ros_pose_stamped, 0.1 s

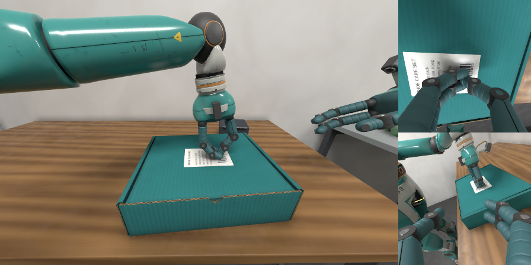R 426 -257 991, -6 94 -35, 94 -7 -34, 65, tips 0 -42 145, 12 41 147, -12 41 146. L 482 -50 898, 3 -17 -98, 7 -98 18, 0, tips 0 1 143, 12 -1 145, -12 -3 145. Base. Head 0 24. Camera 200 0 1075, 91 0 -40, 0 -100 0
right_pose: {position: {x: 0.4263, y: -0.2570, z: 0.9907}, orientation: {x: -0.663, y: -0.484, z: -0.308, w: 0.481}}
right_gripper: {position: 0.0654}
right_thumb: {thumb_x: 0.0000, thumb_y: -0.0419, thumb_z: 0.1454}
right_index: {index_x: 0.0115, index_y: 0.0406, index_z: 0.1466}
right_middle: {middle_x: -0.0115, middle_y: 0.0406, middle_z: 0.1463}
left_pose: {position: {x: 0.4816, y: -0.0503, z: 0.8984}, orientation: {x: 0.995, y: 0.038, z: 0.011, w: 0.088}}
left_gripper: {position: 0.0000}
left_thumb: {thumb_x: 0.0000, thumb_y: 0.0013, thumb_z: 0.1431}
left_index: {index_x: 0.0115, index_y: -0.0014, index_z: 0.1449}
left_middle: {middle_x: -0.0115, middle_y: -0.0032, middle_z: 0.1445}
base: {forward: 0.0000, left: 0.0000, turn_left: 0.000}
head: {pan: 0.000, tilt: 0.416}

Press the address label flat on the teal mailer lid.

right_pose: {position: {x: 0.4268, y: -0.2574, z: 0.9904}, orientation: {x: -0.663, y: -0.484, z: -0.308, w: 0.482}}
right_thumb: {thumb_x: 0.0000, thumb_y: -0.0421, thumb_z: 0.1454}
right_index: {index_x: 0.0115, index_y: 0.0406, index_z: 0.1465}
left_pose: {position: {x: 0.4816, y: -0.0593, z: 0.8954}, orientation: {x: 0.995, y: 0.038, z: 0.010, w: 0.088}}
left_thumb: {thumb_x: 0.0000, thumb_y: -0.0167, thumb_z: 0.1311}
left_index: {index_x: 0.0115, index_y: 0.0136, index_z: 0.1369}
left_middle: {middle_x: -0.0115, middle_y: 0.0098, middle_z: 0.1375}
